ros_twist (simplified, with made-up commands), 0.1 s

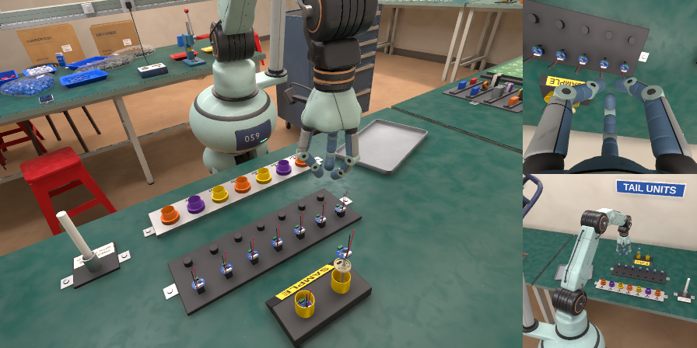R 542 -131 140, 0 -1 -100, 36 93 -1, 16, tips 0 -16 147, 14 8 147, -13 8 147. Base. Camera 853 -441 439, -72 40 -57, 54 84 -9

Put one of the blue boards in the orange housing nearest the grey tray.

twist: {linear: {x: 0.037, y: 0.100, z: -0.015}, angular: {x: -0.03, y: -0.02, z: 0.51}}
gripper: {position: 0.016}
thumb: {thumb_x: 0.000, thumb_y: 0.000, thumb_z: 0.000}
index: {index_x: 0.000, index_y: 0.000, index_z: 0.000}
middle: {middle_x: 0.000, middle_y: 0.000, middle_z: 0.000}
cmd_vel: {linear: {x: 0.000, y: 0.000}, angular: {z: 0.00}}
